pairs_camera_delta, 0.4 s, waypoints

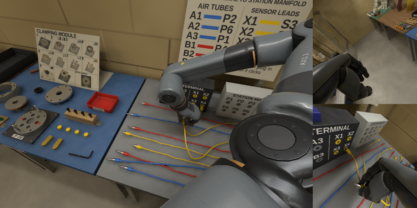R 118 69 638, -15 60 79, 99 11 10, 7, tips 16 34 124, 24 57 125, 6 59 124, -14 43 57. L -542 232 -68, -1 67 74, 99 11 -9, 22, tips 16 -28 124, 25 -66 124, 6 -66 124, -13 -40 66. Base. Head -35 48. Camera 614, 0 -67 -74

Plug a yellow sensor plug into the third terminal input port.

R: position x=+34 y=+3 z=+40 rotation rx=-0.8 ry=+9.0 rz=+12.2 grip=-7 thumb thumb_x=+5 thumb_y=+32 thumb_z=-14 index index_x=-1 index_y=-18 index_z=-8 middle middle_x=+0 middle_y=-14 middle_z=-7 ring ring_x=+0 ring_y=+0 ring_z=+0 | L: position x=+0 y=+0 z=+0 grip=+1 thumb thumb_x=+0 thumb_y=+0 thumb_z=+0 index index_x=+0 index_y=+0 index_z=+0 middle middle_x=+0 middle_y=+0 middle_z=+0 ring ring_x=+0 ring_y=+0 ring_z=-1 | base forward=+0 left=+0 turn_left=+0.0
